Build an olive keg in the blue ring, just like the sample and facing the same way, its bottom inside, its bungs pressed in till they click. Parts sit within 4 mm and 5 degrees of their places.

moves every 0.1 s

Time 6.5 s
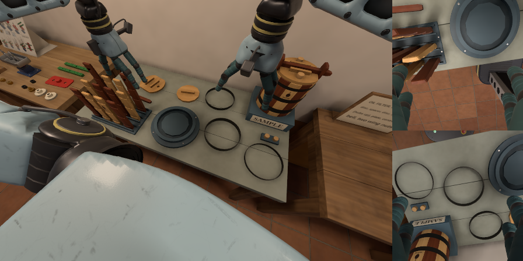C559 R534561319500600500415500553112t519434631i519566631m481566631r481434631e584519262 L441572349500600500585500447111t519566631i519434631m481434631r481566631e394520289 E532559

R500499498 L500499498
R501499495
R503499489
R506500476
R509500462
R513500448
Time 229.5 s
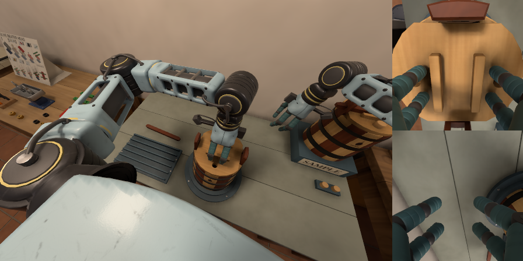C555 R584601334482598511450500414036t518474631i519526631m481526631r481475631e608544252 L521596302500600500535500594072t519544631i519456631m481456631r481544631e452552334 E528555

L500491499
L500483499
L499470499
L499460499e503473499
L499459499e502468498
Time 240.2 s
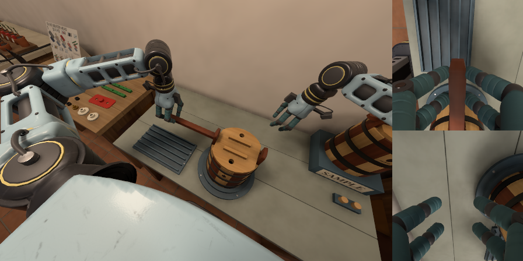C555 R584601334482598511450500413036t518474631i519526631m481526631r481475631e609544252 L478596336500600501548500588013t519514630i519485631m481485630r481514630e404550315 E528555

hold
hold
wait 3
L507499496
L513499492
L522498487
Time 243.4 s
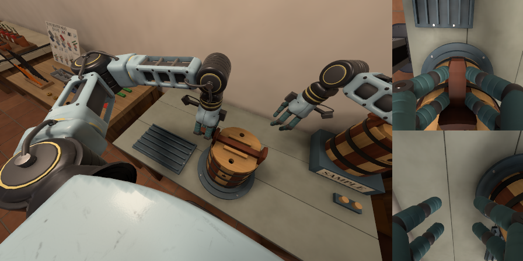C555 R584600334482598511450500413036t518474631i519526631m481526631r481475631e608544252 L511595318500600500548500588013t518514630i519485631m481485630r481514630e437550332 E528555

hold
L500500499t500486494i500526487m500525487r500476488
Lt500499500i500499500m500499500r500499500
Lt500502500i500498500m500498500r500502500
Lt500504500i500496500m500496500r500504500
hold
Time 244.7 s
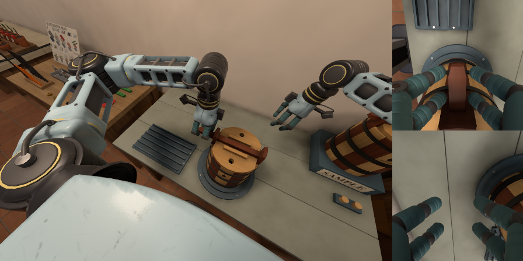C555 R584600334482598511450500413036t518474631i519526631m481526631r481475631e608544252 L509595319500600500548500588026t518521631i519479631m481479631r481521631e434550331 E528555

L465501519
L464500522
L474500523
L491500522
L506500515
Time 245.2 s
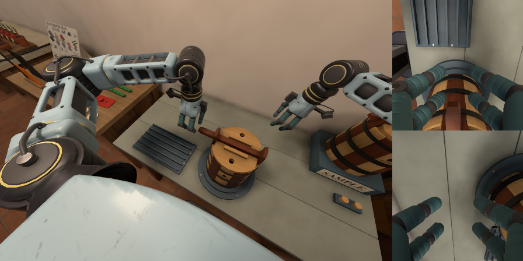C555 R584600334482598511450501414036t518474631i519526631m481526631r481475631e609544252 L498596327500600500548500588027t518522631i519478631m481478631r481522631e422550327 E528555

L517500505
L521500496
L522500489
L520499488
L516499489
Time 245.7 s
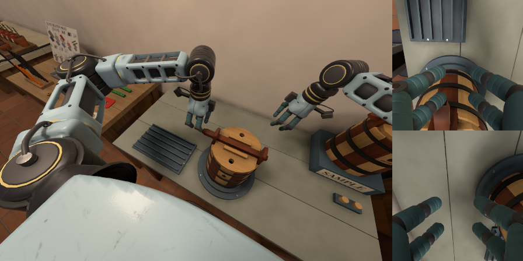C555 R584600334482598511450500413036t518474631i519526631m481526631r481475631e608544252 L505596327499600500548500588027t518522631i519478631m481478631r481522631e429550330 E528555

L511499493
L506500496
L503500497
hold
hold
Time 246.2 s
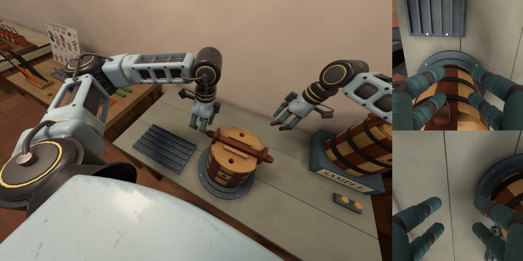C555 R584600334482598511450500413036t518474631i519526631m481526631r481475631e608544252 L508596326500600500548500588027t518522631i519478631m481478631r481522631e433551331 E528555

hold
R505502494500501500500 L496498501
R511506489500502499500 L491497504
R523513479499505498500 L482496509
R534519470498507497500e519505472 L474495513
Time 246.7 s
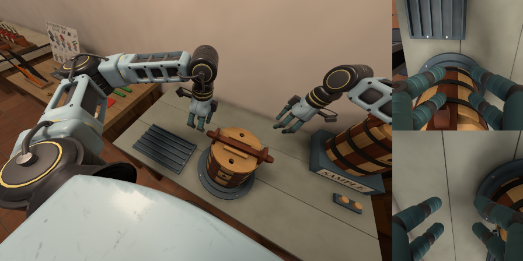C555 R588603330484598511447501415036t518474631i519526631m481526631r481475631e610544249 L505595327500600500548500588027t518522631i519478631m481478631r481522631e430550330 E528555

R542524461498509497500e522506467 L467496516
R548527456497510497500e522505462 L465497517
R550530454497511497500 L470499515
R552530453497511496500 L477499511
R552531453497511496500 L486500507
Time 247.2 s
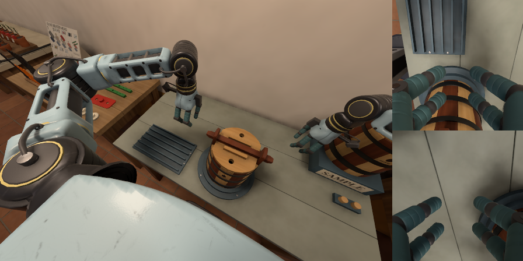C555 R607614314489599510436501423036t518474631i519526631m481526631r481475631e619548235 L494595334500600500548500588027t518522631i519478631m481478631r481522631e419550326 E528555

R553531453496511496500
R552531453496511497500
R552530453496511497500e508505468 L499499499
R552530453496511496500 Le502498501
R552530454496511496500
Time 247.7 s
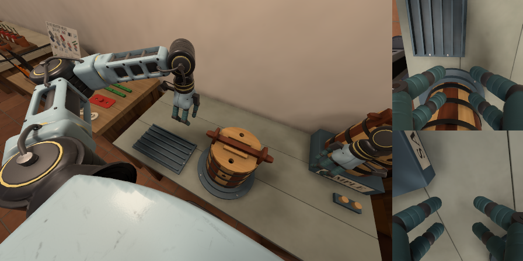C555 R625625298494600507427500432036t518474631i519526631m481526631r481475631e623550220 L492595334500600500548500588027t518522631i519478631m481478631r481522631e417550325 E528555

R552530454496511496500
R552530454496511497500
R550529455496511497500
R546527458497510497500
R537522466497508497500
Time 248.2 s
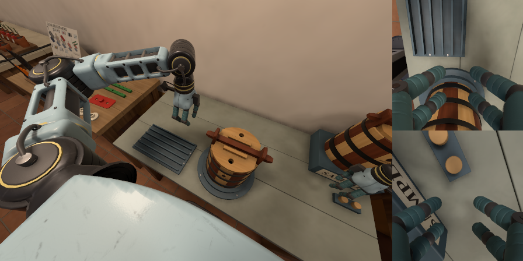C555 R646637281498600502417500444036t518474631i519526631m481526631r481475631e624554212 L493595334500600500548500588027t518522631i519478631m481478631r481522631e417550325 E528555

R527515475498506498500
R515508485
hold
R502501497
hold
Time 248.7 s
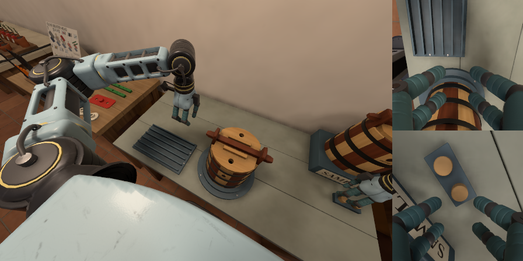C555 R653641274500600500415500448036t518474631i519526631m481526631r481475631e623555210 L493595334500600500548500588027t518522631i519478631m481478631r481522631e417550325 E528555

hold
R499499500
hold
hold
R498499500
R498499501
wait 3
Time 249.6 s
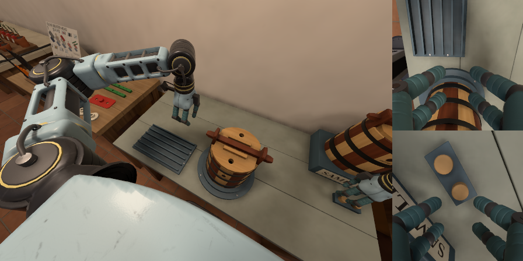C555 R653641275500600500415500448036t518474631i519526631m481526631r481475631e623555210 L493595334500600500548500588027t518522631i519478631m481478631r481522631e417550325 E528555

R499499499
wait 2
R498505497
R497511496
R497517495
R498520497t500505500i500495500m500494500r500506500
R498518498t500504499m500495499r500505499
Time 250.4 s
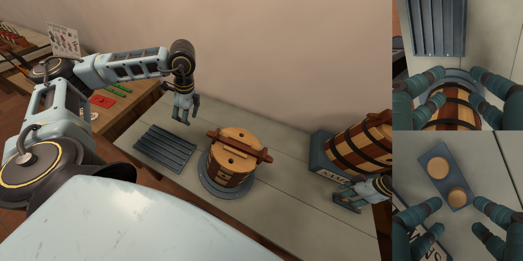C555 R652646274500600500415500448032t518476631i519524631m481524631r481477631e623557211 L493595334500600500548500588027t518522631i519478631m481478631r481522631e417550325 E528555

R499514499t500515495i500477492m500476492r500524491
R499508499t500504500i500496500m500496500r500505500
Ri500498501m500498501r500502501
Rt500503500i500493499m500497500r500502501
Rt500519492i500470485m500474486r500525486
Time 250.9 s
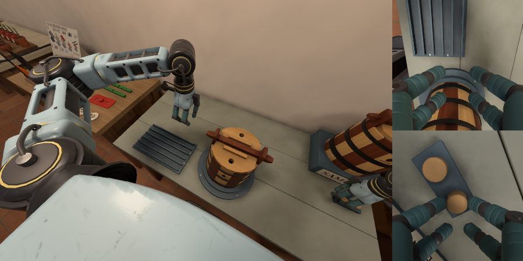C555 R652649273500600500415500448020t518481630i519517630m481513629r481487629e623558212 L493595334500600500548500588027t518522631i519478631m481478631r481522631e417550325 E528555

R499493500t500531482i500456467m500458468r500541468
R498485500t500532480i500455464m500463468r500537468
R493472502500501499500t500532481i500455464m500466472r500534472
R485463505499502499500t501531482m500467473r500533472
R471459512499504500500r500533473
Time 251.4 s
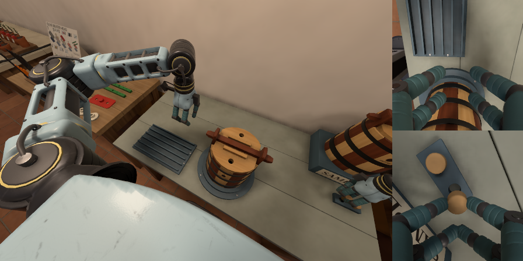C555 R650643274500600500414501449017t518483629i519516630m481505626r481495626e623556209 L492595334500600500548500588027t518522631i519478631m481478631r481522631e417550325 E528555

R458459519500506500500t500530483i500455465e501486497
R449460524500507500500i500456466m500468473r500532473e501486503
R444460525500508500500t499529484i500456467m500469474r500532474e501485509
R442461526500508501500m500469475
R441461526500508501500t501528485i500457468r500531475
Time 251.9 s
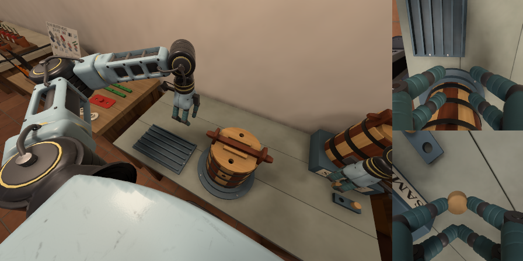C555 R630626284501600500409501458017t518483629i519517630m481505626r481495626e624550210 L493595334500600500548500588027t518522631i519478631m481478631r481522631e417550325 E528555

R441461526500508501500m500470476
R441461526500508500500
R441461526499509500500
R442461526500509501500t499527486m500470477r500530476
R442461526500509501500e493485536
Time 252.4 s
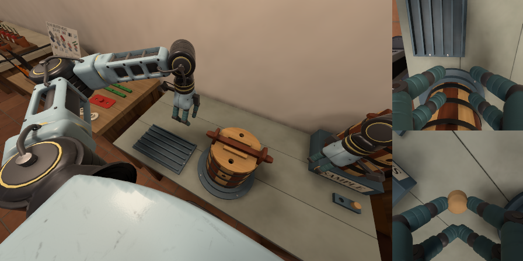C555 R608611294501600500405501468017t519483629i519517630m481505626r481495626e623546219 L493595334500600500548500588027t518522631i519478631m481478631r481522631e417550325 E528555

R442461525500508501500e491484537
R442461525500508500500e488482540
R441462525500508500500e484480543
R440464526500508501500
R439467526500508501500
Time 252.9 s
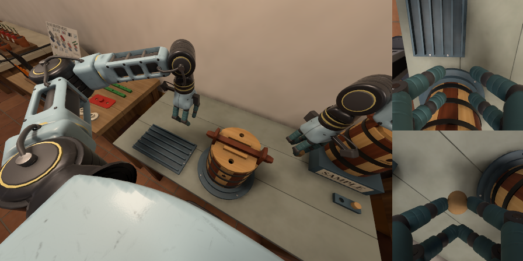C555 R585597305501600500402501479017t518483629i519517630m481505626r481495626e619539234 L493595334500600500548500588027t518522631i519478631m481478631r481522631e417550325 E528555

R437472526500508501500
R435479525500509500500
R432486525500509500500e465489547
R431492524501509500500e461490546
R433496523501508501500
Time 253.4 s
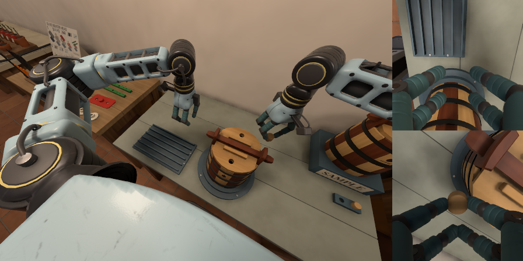C555 R563590314501600499401501490017t518483629i519517630m481505626r481495626e607534252 L493595334500600500548500588027t518522631i519478631m481478631r481522631e417550325 E528555

R438498521501507501500
R450500516501506501500
R464500511
R480500506
R491500502
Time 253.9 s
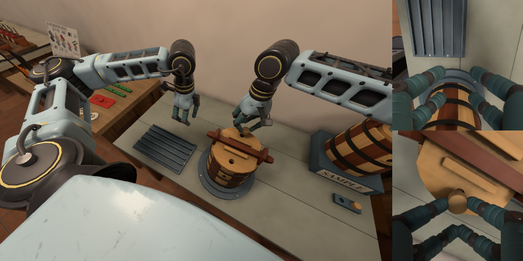C555 R544590321501600500400501497017t518483629i519517630m481505626r481495626e595534263 L493595334500600500548500588027t518522631i519478631m481478631r481522631e418550325 E528555

hold
hold
hold
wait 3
R502500498t501526487m500471477r500530477
hold
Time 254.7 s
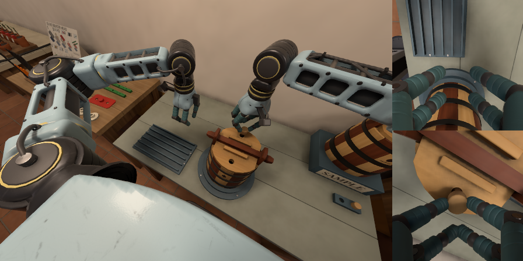C555 R543590321500600500400500497017t518483629i519517630m481505626r481495626e594534264 L493595334500600500548500588027t518522631i519478631m481478631r481522631e418550325 E528555

hold
R501499498
R501499498
hold
hold
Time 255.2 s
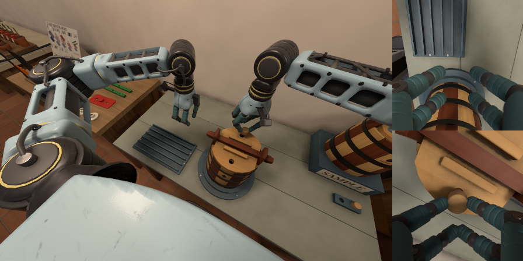C555 R544590321500600500400500497017t519483629i519517630m481505626r481495626e594534263 L493595334500600500548500588027t518522631i519478631m481478631r481522631e418550325 E528555

R500504499500501500500
R500507499
R500510499500501501500
R500511498
R500510498
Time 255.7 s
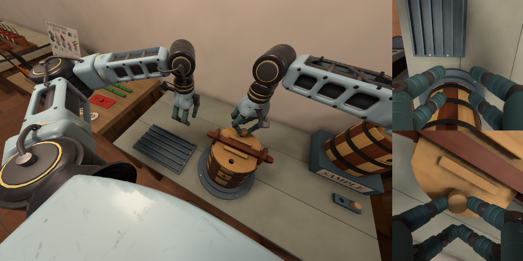C555 R544592321500600500400500498017t519483629i519517630m481505626r481495626e595535264 L493595334500600500548500588027t518522631i519478631m481478631r481522631e418550325 E528555

R500509498
hold
hold
R501503499
hold
hold
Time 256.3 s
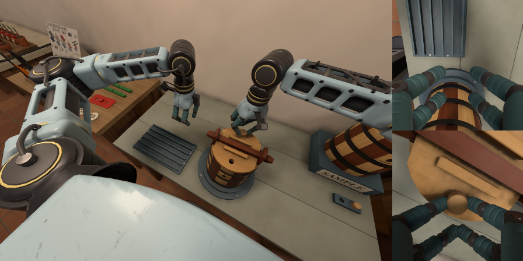C555 R544594321499600500400499498017t519483629i519516630m481505626r481495626e595536264 L493595334500600500548500588027t518522631i519478631m481478631r481522631e418550325 E528555

Rt500514495i500475487m500484490r500516490
Rt500501500i500501500m500499500r500499500
Rt500498500i500502500m500502500r500498500
Rt500496500i500504500m500504500r500497500
Rt500497500r500498500
hold
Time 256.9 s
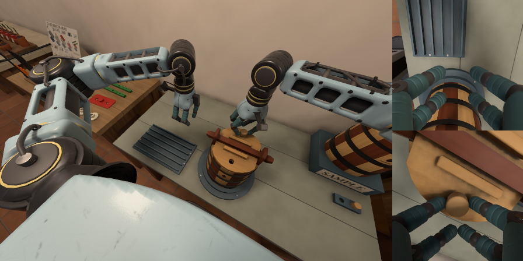C555 R544595321499600500400499498025t519479629i519520630m481508627r481492627e595537264 L493595334500600500548500588027t518522631i519478631m481478631r481522631e418550325 E528555

Ri500501500m500508502r500491502
Rt500500501i500502501m500511503r500489503
R500496498t499499501i500502501m500511504r500488503
R500491498i500502501m500509503
R500485498t500498501r500494502e498491499
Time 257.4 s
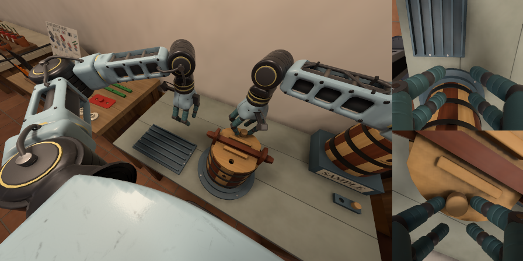C555 R543594321499600500400499498028t519478630i519522631m481520630r481480630e595536264 L493595334500600500548500588027t518522631i519478631m481478631r481522631e417550325 E528555

R500482498i500501500m500504501
R500483498500500499500
hold
R501494499
hold
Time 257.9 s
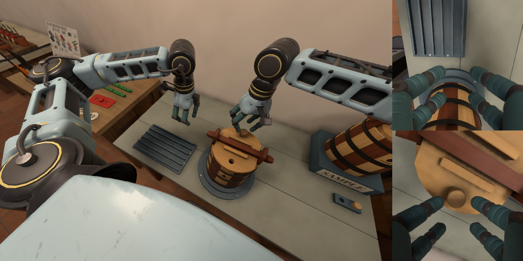C555 R543589321500600500400500498030t519477631i519523631m481523631r481477631e594533263 L493595334500600500548500588027t518522631i519478631m481478631r481522631e418550325 E528555

hold
hold
Rt500512500i500488500m500488500r500511500
Rt500509497i500486496m500486496r500514495
Rt500503500i500497500m500496500r500504500
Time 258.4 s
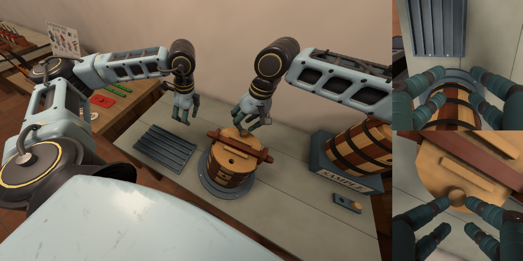C555 R543589321500600500400500498012t519485630i519514630m481514630r481486630e594533263 L493595334500600500548500588027t518522631i519478631m481478631r481522631e418550325 E528555

Rt500504500i500496500m500496500r500504500
Rt500501502i500499502
Rt500504501r500503501
Rt500508497i500488495m500488495r500512495
Rt499521489i500470483m500470483r500530483
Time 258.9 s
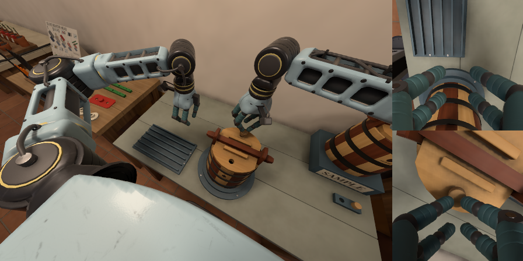C555 R543589321500600500400500498001t519491630i519508629m481508629r481492629e594533263 L493595334500600500548500588027t518522631i519478631m481478631r481522631e418550325 E528555

R500501498t500506498i500491497m500492497r500508497
R500504498t500495502i500507503m500506503r500494503
R500506498t500494503m500507503r500493503
R501508499
R501508499t500498501r500497501
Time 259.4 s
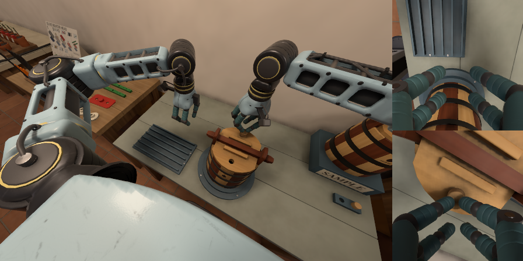C555 R543590321500600500400500498004t519489631i519509630m481511631r481489631e594533264 L493595334500600500548500588027t518522631i519478631m481478631r481522631e418550325 E528555

R501509499t500499501i500503502m500501501
R501509499
Ri500504502
Ri500504502
Ri500505502
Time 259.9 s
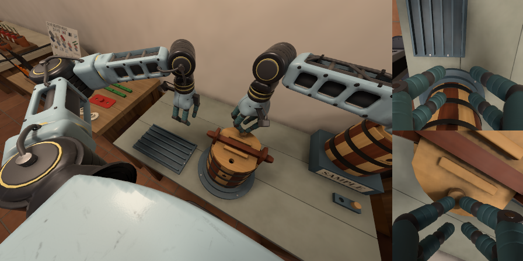C555 R544591321500600500400500498004t519490631i519510630m481512631r481488631e594534264 L493595334500600500548500588027t518522631i519478631m481478631r481522631e418550325 E528555

Rt500498501i500505503
hold
Ri500505503
Rt500497502
Ri500506503
R501507499t500496502
R501510499
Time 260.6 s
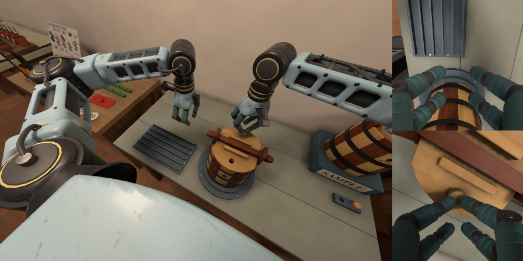C555 R544591321500600499400500498004t519490631i519510631m481512631r481488631e594534264 L493595334500600500548500588027t518522631i519478631m481478631r481522631e418550325 E528555

R501512499i500506502
R501514499t500495502
R502515499t500494502i500507502
hold
hold
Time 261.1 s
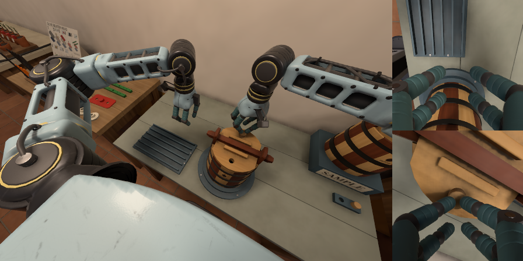C555 R544592321500600499400500498004t519490630i519510630m481512631r481488631e594535265 L493595335500600501548500588027t518522631i519478631m481478631r481522631e418550325 E528555

Rt500493502i500508503
hold
Rt500493503i500508504
hold
R501507499t500493503i500509504
R501502499t500492503
R503493498t500479502i500523503m500511499r500489500
R506482498t500477502i500526503m500511500
R519478496t500478501i500516500m500511500r500489500e511489489
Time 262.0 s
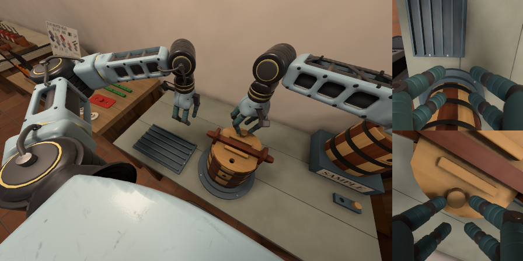C555 R544591321500600499400500498035t519474632i519525633m481518631r481482631e594534263 L493595334500600500548500588027t518522631i519478631m481478631r481522631e418550325 E528555

R538482492t500496499i500503498m500508500r500492500e522491480
R555495487t500504499i500496498
R566507482t500507499i500495499
R569517478
R567523475e537513459
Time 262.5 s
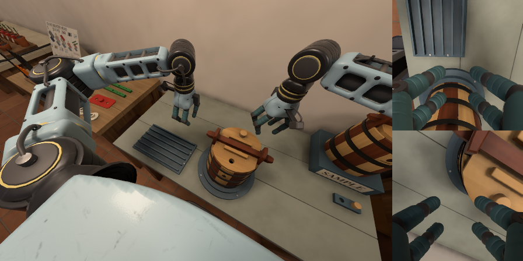C555 R560588318500600500400500498039t519472631i519527631m481526631r481474631e606534253 L493595334500600500548500588027t518522631i519478631m481478631r481522631e418550325 E528555

R564527472e534514457
R562529470e530514456
R561531469e526516457
R561532469e523516455
R561532469e519515457
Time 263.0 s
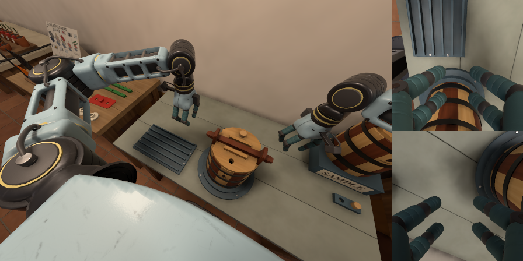C555 R587600306500600500400500498036t519473631i519526631m481526631r481474631e618540236 L493595334500600500548500588027t518522631i519478631m481478631r481522631e417550325 E528555

R561532469
R561532469 L500500499
R561532469
R561532469
R561532469
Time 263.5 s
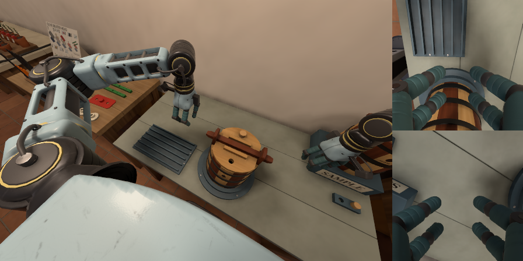C555 R609612296500600500400500498036t519473631i519526631m481526631r481474631e623546220 L493595334500600500548500588027t518522631i519478631m481478631r481522631e417550325 E528555

R561531469
R561531469e502509476
R561531469e501508480
R561531469e500508485
R560531469e500507489
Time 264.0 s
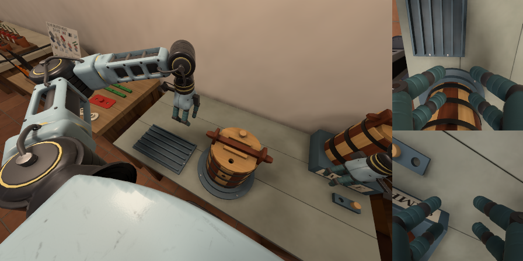C555 R635626283500600500400500498036t519473631i519526631m481526631r481474631e624550210 L493595334500600500548500588027t518522631i519478631m481478631r481522631e417550325 E528555

R560531469
R560531470
R558530471
R550525476
R538519481
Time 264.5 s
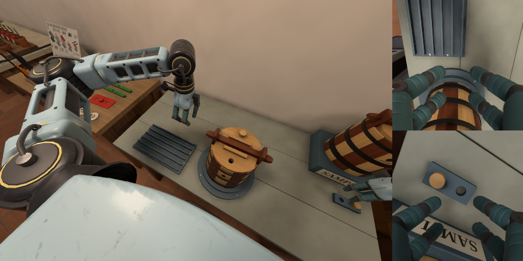C555 R658638272499600500400499498036t519473631i519526631m481526631r481474631e624554209 L493595334500600501548500588027t518522631i519478631m481478631r481522631e417550325 E528555

R524512488
R512506494
hold
hold
R500499499500500500500
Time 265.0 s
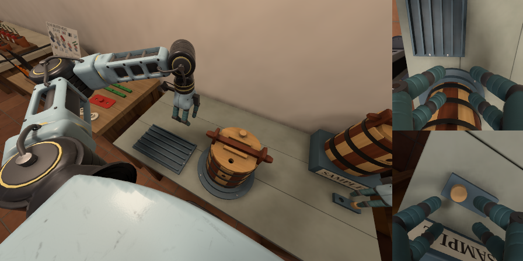C555 R664641269500600500400500498036t519473631i519526631m481526631r481474631e623556211 L493595334500600500548500588027t518522631i519478631m481478631r481522631e417550325 E528555

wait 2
R499499500
hold
R498502500
R496509501
R496515501
